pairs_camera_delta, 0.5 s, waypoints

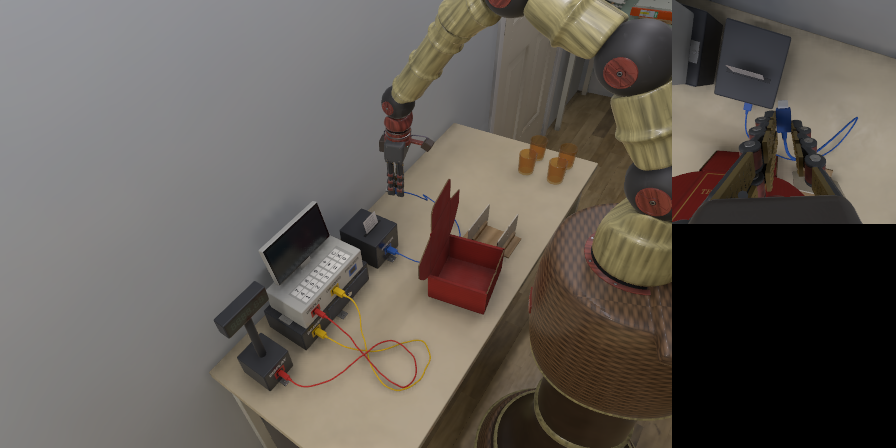R 174 -105 1388, 8 69 72, 34 -70 63, 17. Base. Camera 1954, -13 -71 -69

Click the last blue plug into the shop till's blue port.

position x=-33 y=+115 z=-87 rotation rx=+1.0 ry=+9.3 rz=+9.2 grip=-16 | base forward=+0 left=+0 turn_left=+0.0
